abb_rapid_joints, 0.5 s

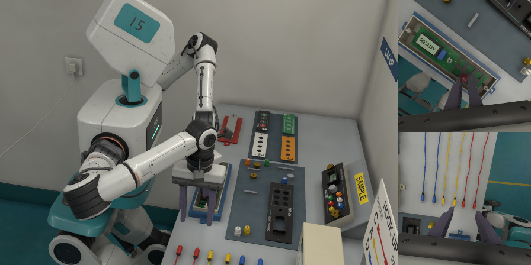R joints 150 68 -123 117 -61 102 137, 340 -324 139, 0 0 -100, -100 2 0, 60. L joints 137 -8 -115 98 136 -63 127, 327 -75 44, 5 4 -100, 69 -72 0, 15. Torso joints 195. Base. Camera 461 -1283 955, -11 86 -50, 99 16 5
T_ROB_R: MoveAbsJ [150.0,67.9,-122.8,117.3,-61.1,102.1,137.5], vmax, fine, tool0;
T_ROB_R: g_MoveTo 60.2;
T_ROB_L: MoveAbsJ [137.4,-8.0,-115.4,98.3,136.2,-62.9,127.0], vmax, fine, tool0;
T_ROB_L: g_MoveTo 14.9;
Set_torso [195.0];
Set_base [0.0,0.0,0.0];

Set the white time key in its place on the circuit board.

T_ROB_R: MoveAbsJ [149.7,67.6,-122.7,117.2,-61.1,101.8,137.1], vmax, fine, tool0;
T_ROB_L: MoveAbsJ [137.5,-7.9,-115.2,98.2,136.4,-63.2,126.9], vmax, fine, tool0;
T_ROB_L: g_MoveTo 29.9;
